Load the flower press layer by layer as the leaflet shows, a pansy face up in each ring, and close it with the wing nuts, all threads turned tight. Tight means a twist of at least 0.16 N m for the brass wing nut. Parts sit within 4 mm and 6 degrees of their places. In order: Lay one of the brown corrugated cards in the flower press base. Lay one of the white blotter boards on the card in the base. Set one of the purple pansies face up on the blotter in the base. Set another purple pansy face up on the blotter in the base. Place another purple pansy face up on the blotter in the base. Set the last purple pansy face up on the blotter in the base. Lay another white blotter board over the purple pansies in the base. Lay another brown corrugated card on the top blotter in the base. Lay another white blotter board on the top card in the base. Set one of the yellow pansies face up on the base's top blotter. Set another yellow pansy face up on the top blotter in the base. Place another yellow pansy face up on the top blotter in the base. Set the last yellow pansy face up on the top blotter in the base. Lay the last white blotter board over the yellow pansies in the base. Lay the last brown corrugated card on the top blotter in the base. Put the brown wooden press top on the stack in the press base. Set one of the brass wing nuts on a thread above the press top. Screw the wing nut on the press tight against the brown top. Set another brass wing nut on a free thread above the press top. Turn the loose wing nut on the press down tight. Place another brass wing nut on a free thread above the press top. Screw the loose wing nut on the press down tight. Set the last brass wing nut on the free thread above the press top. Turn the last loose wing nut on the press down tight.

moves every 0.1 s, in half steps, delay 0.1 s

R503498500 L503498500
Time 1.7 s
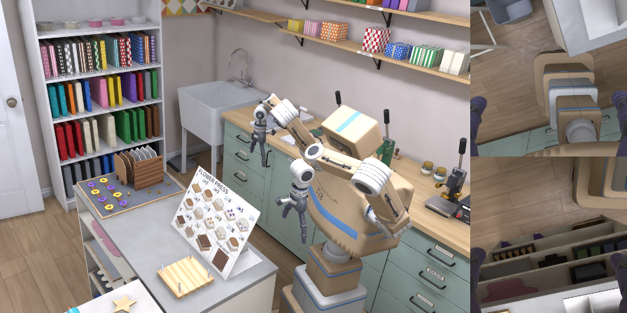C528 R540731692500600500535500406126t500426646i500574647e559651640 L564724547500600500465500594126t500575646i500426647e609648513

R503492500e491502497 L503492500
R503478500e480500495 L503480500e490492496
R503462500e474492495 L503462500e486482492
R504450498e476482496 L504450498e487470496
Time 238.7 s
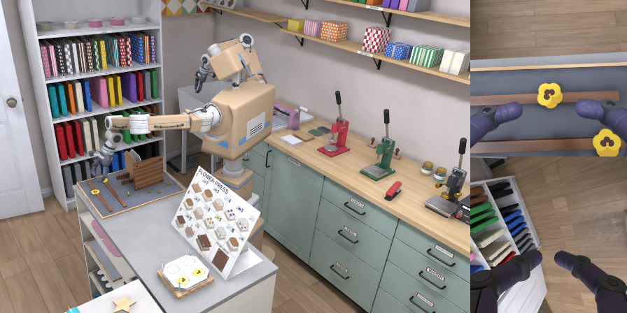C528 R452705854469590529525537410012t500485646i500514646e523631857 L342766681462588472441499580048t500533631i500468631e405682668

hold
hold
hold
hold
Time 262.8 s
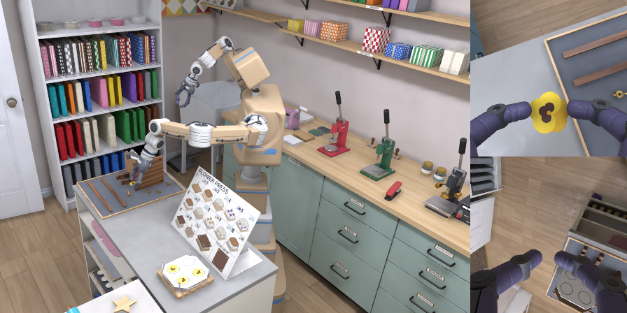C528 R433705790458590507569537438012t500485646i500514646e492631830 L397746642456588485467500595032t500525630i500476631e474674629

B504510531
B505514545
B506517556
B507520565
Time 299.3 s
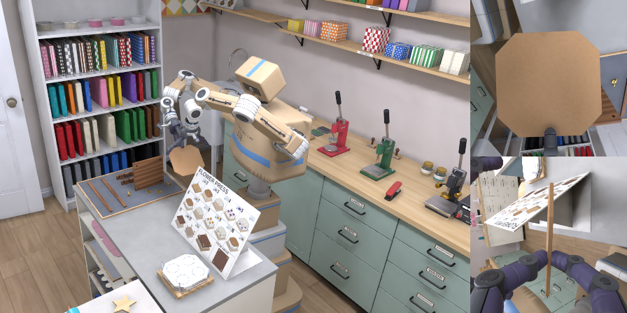C528 R448716681538557427474582551000t500493645i500508646e443669787 L457712664488597523411500453126t500596631i500404632e520642625

L504506501t500496504i500505503
L502516504
L500534508t500501500i500502501
L497548511t500497502i500508504
L497550511499500499500t500499501i500501500
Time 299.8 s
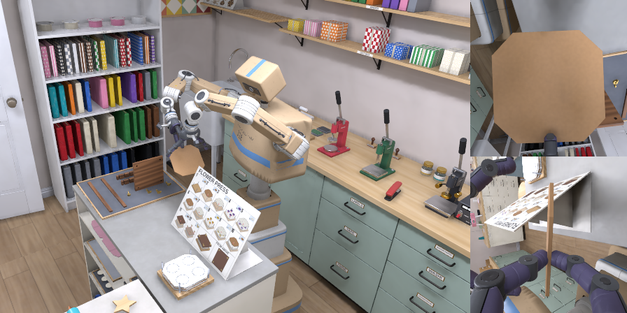C528 R448716681538557427474582551000t500493645i500508646e443669787 L456718666488597523411500454126t500594633i500408635e517645624

L499542510
L500528508
L502514504
hold
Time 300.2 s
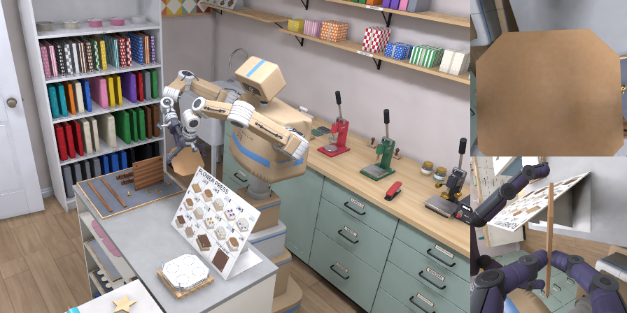C528 R448716681538557427474582551000t500493645i500508646e443669787 L455726668489597522411501454126t500592635i500410635e514649625

L504500498i500499500
hold
hold
Lt500492505i500506504
Lt500486509i500512509
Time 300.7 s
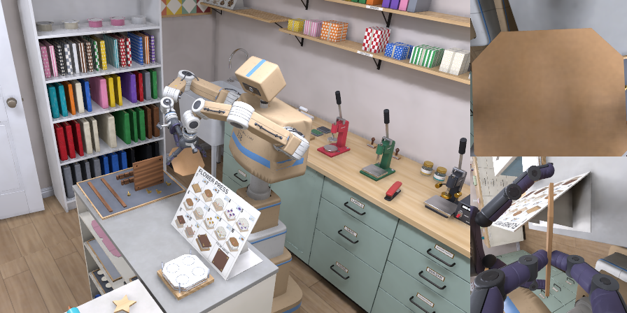C528 R448716681538557427474582551000t500493645i500508646e443669787 L455727668489597522411500454126t500592635i500408635e514649625

Lt500487509i500512509
Lt500489507i500512508
Lt500502499i500503501
Lt500499499i500508502
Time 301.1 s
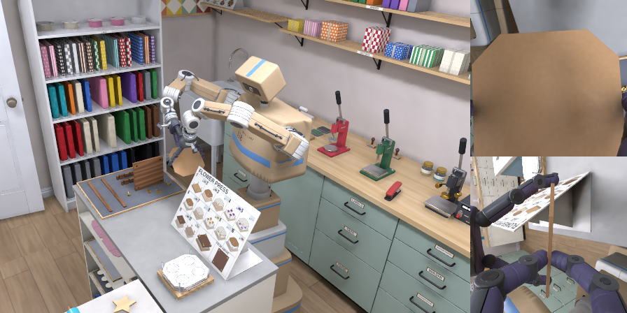C528 R448716681538557427474582551000t500493645i500508646e443669787 L455727668489597522411500454126t500581643i500416642e514649625

Lt500498500i500508503
Lt500493503i500509504
hold
hold
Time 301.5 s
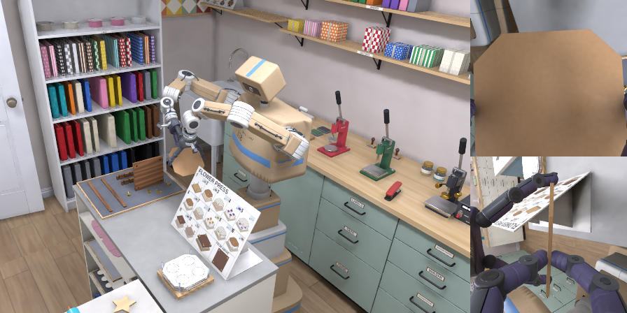C528 R448716681538557427474582551000t500493645i500508646e443669787 L455727668489597522411500454126t500582642i500418642e514649625

hold
Rt500507497i500488495
Rt500501500i500499500
Rt500498500i500502500
Rt500496500i500504500
Rt500489499i500510499
Rt500487500i500513500
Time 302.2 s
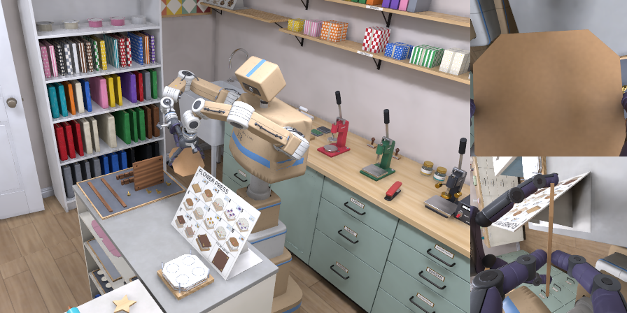C528 R448716681538557427474582551005t500489646i500511646e443669787 L455727668489597522411500454126t500581642i500418642e514649625

Rt500491500i500509500
hold
hold
hold
R501496501
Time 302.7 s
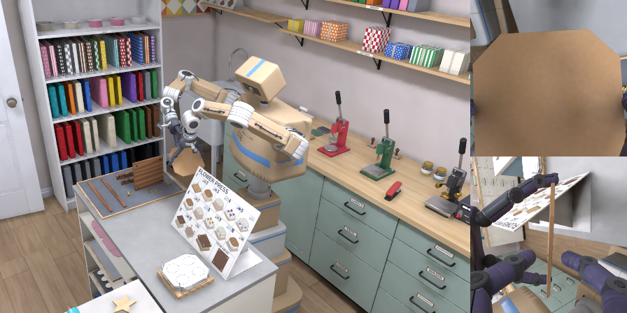C528 R448716681538557427474582551025t500479646i500521646e443669787 L455727668489597522411500454126t500581642i500418642e514649625

R502494504
R496488513
R488480524501500501500
R471482533510498507500 L498498493499502504500
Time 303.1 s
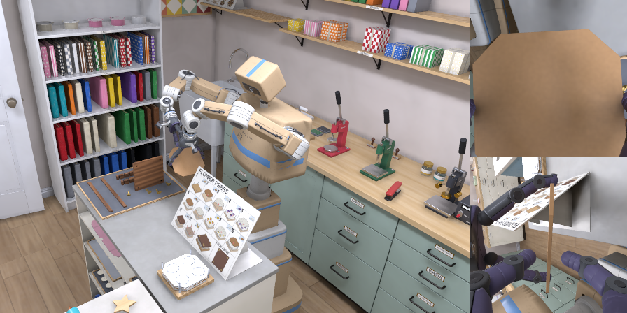C528 R447714684538557427474582551025t500479646i500521646e444669788 L455727668489597522411500454126t500581642i500418642e514649625

R453496538520496514500 L488498480499506510500
R433518535533494523500 L474502464497514514500
R414544529549494533500 L459504447498520520500
R402564525562492540500 L449508435496524524500
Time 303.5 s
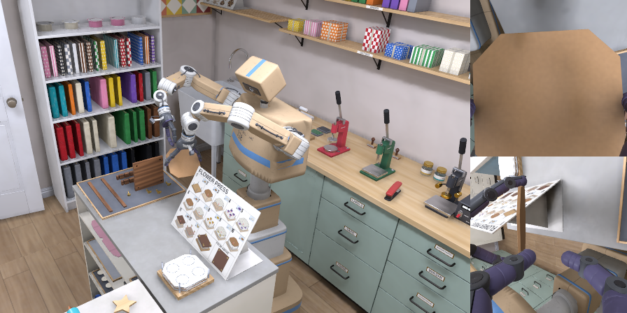C528 R432719693530577444461564566026t500479646i500521646e445659780 L449727661482596522408491462126t500581642i500418642e515650622

R396572522565490542500 L447508425495524528500
R399570522565490542500e506486332 L449510420491524530500i500507504
R410564522560490538500e509522337 L452510418486524529500
R435550516544492529500e510540365 L457512417484522526500
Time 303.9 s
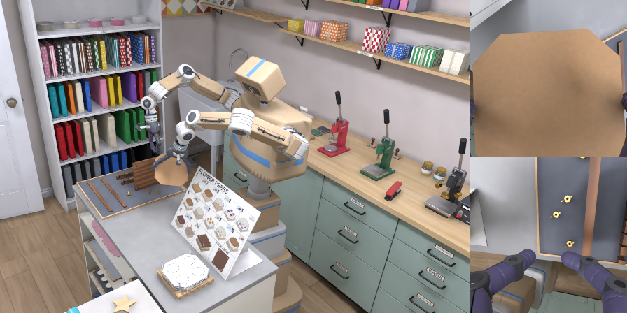C528 R412732698512597480445523581026t500479646i500521646e445653756 L438730647469592522406474478126t500581642i500417642e515652616

R459532511530494521500e511538402 L463514414482522524500
R480516506519496512500 L470514413481520523500e501528465
L473516413479518522500e501536462
L478518410478518520500e502536463
